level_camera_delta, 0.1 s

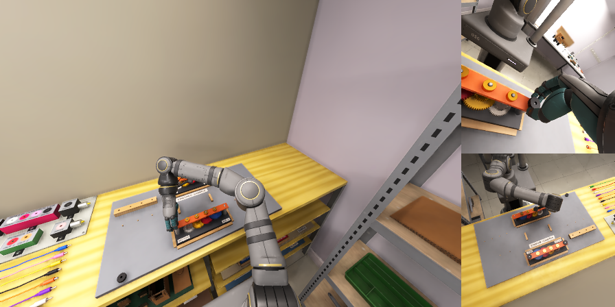R -206 530 332, 0 100 -5, 9 -5 -99, 18, tips 13 24 104, 20 55 105, 5 55 105. Base. Camera 623, 0 55 83, 100 0 0

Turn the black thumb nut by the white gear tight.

R500499500501526500485t501509498i499495499m500496498
